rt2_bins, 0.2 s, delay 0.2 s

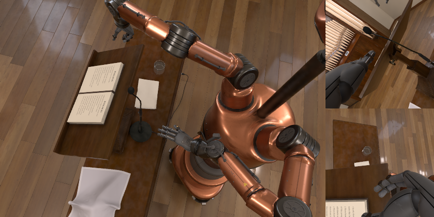R 342 -610 1424, 53 -8 -84, -83 12 -54, 40, tips 12 13 105, 19 66 105, 5 66 105, -8 34 56. L 365 -86 1370, 19 -18 -96, -41 88 -25, 26, tips 47 -87 62, 23 -122 80, 3 -129 86, -15 -121 81. Camera 637 95 2467, -25 -28 -93, -85 53 7

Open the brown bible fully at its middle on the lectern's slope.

1 128 128 128 128 128 128 129 128 128 128 128 128 128 128 128 128 128 128 128 128 128 128 128 128 128 174 128 128 128 128 128 128 128 128 128 128 128 128
